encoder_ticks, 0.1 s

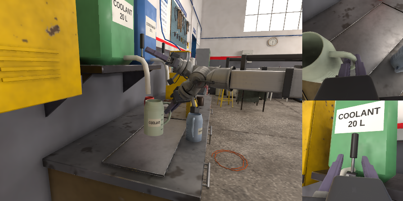R joints 6 92 132 132 -39 -125, 865 -147 450, 82 39 42, 43 -90 0, 39. L joints -20 107 112 21 -46 -29, 768 -150 188, 56 -47 -68, -64 -77 0, 9. Torso joints 744. Camera 591 596 394, 32 -92 -20, -94 -33 1
2119,92,132,3549,1599,631,39,1826,107,112,2284,1520,1722,9,744

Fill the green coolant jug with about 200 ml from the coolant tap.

2102,110,150,3660,1554,537,36,1825,119,123,2283,1522,1722,0,744
